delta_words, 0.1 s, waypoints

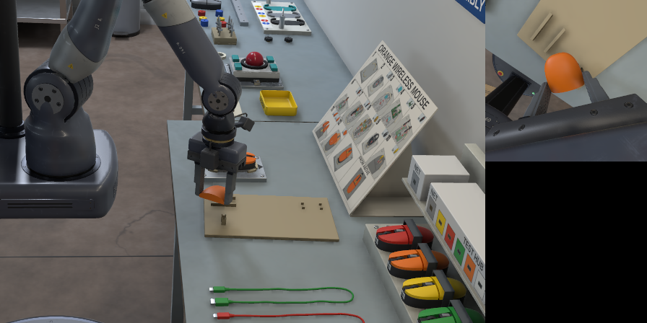R 5 825 1421, -1 100 -1, 91 0 -42, 56. Base. Camera 1697, 4 46 88, 100 -8 0

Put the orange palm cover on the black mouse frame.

R right 7 up 7 away 62 tipaway 1 ccw 32 close 10 B500500500
